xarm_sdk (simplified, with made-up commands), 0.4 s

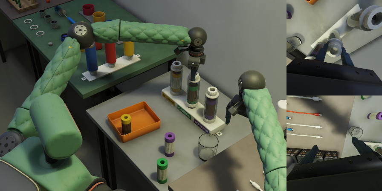R 591 -453 233, 0 0 -100, 0 100 0, 110. L 879 -86 135, 0 0 -100, 94 33 0, 43. Camera -467 -785 1292, 61 45 -65, 58 -81 -2
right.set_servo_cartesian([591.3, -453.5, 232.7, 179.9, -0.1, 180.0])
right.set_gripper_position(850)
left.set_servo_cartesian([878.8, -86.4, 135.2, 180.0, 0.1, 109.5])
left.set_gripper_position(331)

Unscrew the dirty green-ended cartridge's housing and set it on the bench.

right.set_servo_cartesian([591.5, -453.5, 232.6, 179.9, -0.2, 180.0])
left.set_servo_cartesian([878.8, -86.3, 196.5, 180.1, 0.0, 107.8])
left.set_gripper_position(233)
